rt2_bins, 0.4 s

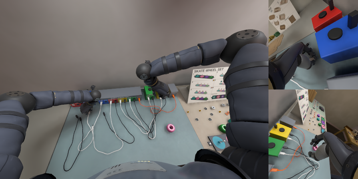R 440 -200 231, 5 -2 -100, -23 -97 0, 25, tips 15 27 125, 24 67 125, 6 67 125, -10 41 66, -22 40 59. L 505 308 17, 5 1 -100, 19 -98 0, 4, tips 7 -38 123, 22 -49 123, 6 -65 127, -10 -43 56, -22 -42 51. Base. Head -7 50. Camera 127 -10 680, 64 -8 -77, -12 -99 0

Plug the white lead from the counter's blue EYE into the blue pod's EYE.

0 128 128 128 128 128 128 188 128 128 128 128 128 128 128 128 128 128 128 128 128 128 128 128 128 128 128 128 128 182 132 136 129 129 112 129 128 125 126 128 129 132 127 129 132 128 128 128 128 128
